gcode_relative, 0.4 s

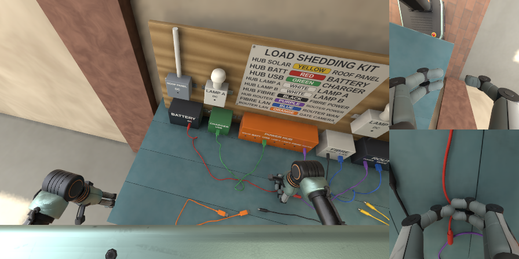R 322 -350 2, 0 0 -100, 98 -20 0, 0, tips 0 -7 128, 12 3 130, -12 3 129. L 257 342 78, 0 0 -100, -1 100 0, 36, tips 0 27 130, 12 -26 130, -12 -26 131. Base. Head 0 58. Camera 120 0 816, 52 0 -85, 0 -100 0

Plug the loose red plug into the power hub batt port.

T1 G91 G1 X6.0 Y36.8 Z6.0 A0.0 B0.0 C1.0 S0.0
T2 G91 G1 X0.0 Y-0.4 Z0.1 A0.0 B0.0 C0.0 S35.7
